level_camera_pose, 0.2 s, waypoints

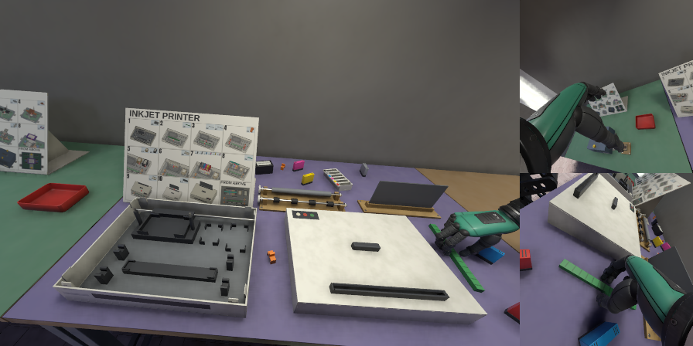R 560 425 302, -1 100 -1, -98 0 22, 30, tips 15 24 124, 24 69 125, 6 70 125, -10 40 66, -22 39 60. L -519 -82 207, -11 94 32, 32 34 -89, 96, tips 15 12 123, 21 -106 124, 4 -106 125, -13 -107 122, -28 -104 102. Base. Camera 441, 3 55 83, 100 -6 0
R640606325499600499402500522030t500500500i500500500m500500500r500500500l500500500 L370479302489594532532534411096t500500500i500500500m500500500r500500500l500500500 B500500500

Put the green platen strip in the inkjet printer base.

R640606325499600499402500522023t500503500i500495500m500497500
